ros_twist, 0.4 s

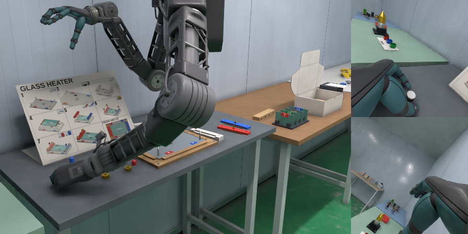R 419 41 449, 46 54 -70, 44 54 71, 96, tips 15 -12 123, 21 106 124, 4 106 125, -13 107 122. L 418 205 13, 37 -68 -64, -88 -47 0, 23, tips 16 -21 124, 15 -73 126, 7 -44 68, -10 -41 61. Base. Camera 135 1221 546, -7 -95 -31, -100 7 0

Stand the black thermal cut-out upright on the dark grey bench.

right_twist: {linear: {x: 0.000, y: 0.000, z: 0.000}, angular: {x: 0.00, y: 0.00, z: 0.00}}
right_gripper: {position: 0.096}
right_thumb: {thumb_x: 0.000, thumb_y: 0.000, thumb_z: 0.000}
right_index: {index_x: 0.000, index_y: 0.000, index_z: 0.000}
right_middle: {middle_x: 0.000, middle_y: 0.000, middle_z: 0.000}
right_ring: {ring_x: 0.000, ring_y: 0.000, ring_z: 0.000}
left_twist: {linear: {x: 0.000, y: 0.000, z: 0.008}, angular: {x: 0.00, y: 0.00, z: 0.00}}
left_gripper: {position: 0.023}
left_thumb: {thumb_x: 0.000, thumb_y: -0.003, thumb_z: 0.000}
left_index: {index_x: 0.002, index_y: 0.002, index_z: 0.000}
left_middle: {middle_x: 0.000, middle_y: 0.002, middle_z: 0.010}
left_ring: {ring_x: 0.000, ring_y: -0.002, ring_z: 0.005}
cmd_vel: {linear: {x: 0.000, y: 0.000}, angular: {z: 0.000}}
